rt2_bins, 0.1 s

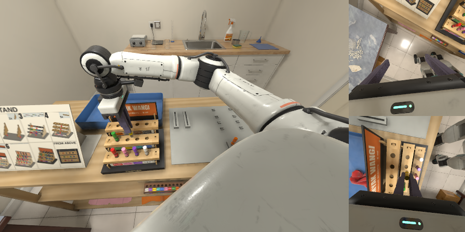R 485 -80 195, -1 0 -100, -84 54 1, 15. L 380 330 324, 0 0 -100, 0 -100 0, 128. Base. Head -37 45. Camera 135 -49 562, 56 -43 -71, -60 -80 0

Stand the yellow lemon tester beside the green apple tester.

0 132 133 125 128 128 128 255 128 128 128 128 128 128 0 128 128 128 128 128
